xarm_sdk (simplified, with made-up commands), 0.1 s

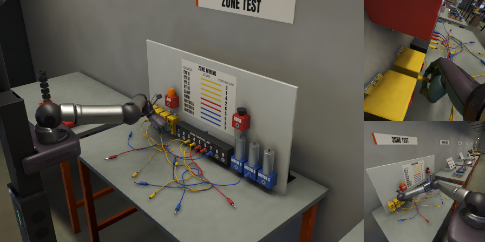R 696 11 51, 39 -2 -92, -5 -100 0, 1, tips 16 35 106, 18 57 109, 7 45 62, -11 43 56, -22 42 50. Base. Camera -443 -1529 1077, 56 70 -45, 77 -64 -2
arm.set_servo_cartesian([695.9, 10.8, 51.3, 179.7, -22.9, -2.8])
arm.set_gripper_position(8)
arm.move_thumb(15.7, 34.9, 106.1)
arm.move_index(18.3, 56.7, 108.8)
arm.move_middle(6.8, 44.8, 62.3)
arm.move_ring(-10.6, 43.3, 56.0)
arm.move_little(-22.2, 42.4, 50.3)
base.move(0.0, 0.0, 0.0)

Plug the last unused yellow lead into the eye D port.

arm.set_servo_cartesian([694.4, 11.9, 52.0, 179.7, -22.7, -2.7])
arm.set_gripper_position(49)
arm.move_thumb(14.7, 30.8, 105.7)
arm.move_index(17.3, 60.2, 108.2)
arm.move_middle(6.8, 44.8, 62.4)
arm.move_ring(-10.9, 43.4, 55.6)
arm.move_little(-21.7, 42.4, 50.2)
base.move(0.1, 0.0, 0.0)
